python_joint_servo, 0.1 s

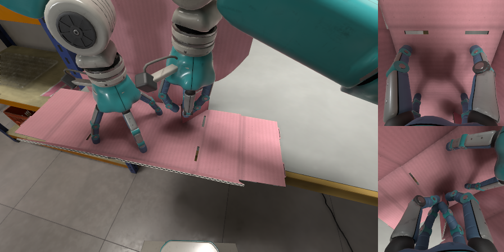R joints 44 4 -48 84 38 -100 60, 399 13 847, 2 9 -100, 100 6 2, 0, tips 0 -12 123, 20 0 122, 0 1 118, -9 0 125. L joints 82 33 -114 95 80 -48 -62, 398 141 792, 0 -1 -100, 83 56 0, 126, tips 0 74 122, 74 0 122, 0 -73 123, -73 0 123. Torso joints 506. Base. Head 1 51. Camera 151 1 1094, 63 2 -78, 2 -100 0
right.servo_j([0.762, 0.066, -0.842, 1.469, 0.655, -1.753, 1.050])
right.gripper.move(0.000)
right.move_thumb(0.000, -0.012, 0.123)
right.move_index(0.020, 0.000, 0.122)
right.move_middle(0.000, 0.001, 0.118)
right.move_ring(-0.009, 0.000, 0.125)
left.servo_j([1.426, 0.569, -1.983, 1.664, 1.401, -0.835, -1.090])
left.gripper.move(0.126)
left.move_thumb(0.000, 0.074, 0.122)
left.move_index(0.074, 0.000, 0.122)
left.move_middle(0.000, -0.073, 0.123)
left.move_ring(-0.073, 0.000, 0.123)
torso.move(0.506)
base.move(0.000, 0.000, 0.000)
head.move(0.024, 0.889)

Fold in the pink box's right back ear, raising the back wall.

right.servo_j([0.791, 0.068, -0.817, 1.437, 0.677, -1.761, 1.027])
right.gripper.move(0.064)
right.move_thumb(0.000, -0.042, 0.123)
right.move_index(0.040, 0.000, 0.123)
right.move_middle(0.000, 0.042, 0.123)
right.move_ring(-0.039, 0.000, 0.123)
left.servo_j([1.409, 0.566, -1.986, 1.646, 1.406, -0.823, -1.110])
left.move_thumb(0.000, 0.071, 0.124)
left.move_index(0.070, 0.000, 0.124)
left.move_middle(0.000, -0.072, 0.123)
left.move_ring(-0.073, 0.000, 0.122)
